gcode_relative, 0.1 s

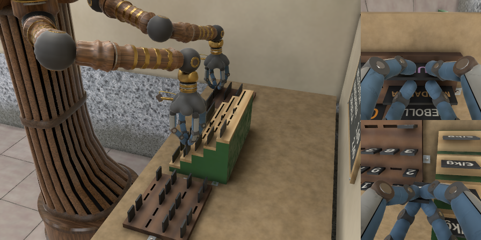R 688 -346 175, 5 -17 -98, 77 63 -7, 7, tips 0 -14 177, 13 -2 177, -1 13 177, -13 1 177. L 650 373 60, 7 -1 -100, -65 76 -5, 28, tips 0 24 179, 24 0 179, 0 -24 179, -24 0 179. Base. Camera 972 -1360 880, -25 82 -51, 96 29 -1

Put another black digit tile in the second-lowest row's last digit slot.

T1 G91 G1 X-3.8 Y22.2 Z1.4 A0.0 B0.0 C0.0 S0.0
T1 M100 (index) 1.1 1.1 0.1
T1 M100 (middle) 0.0 1.1 0.0
T1 M100 (ring) -1.1 -1.1 -0.7
T2 G91 G1 X0.0 Y0.0 Z0.0 A0.0 B0.0 C0.0 S28.2
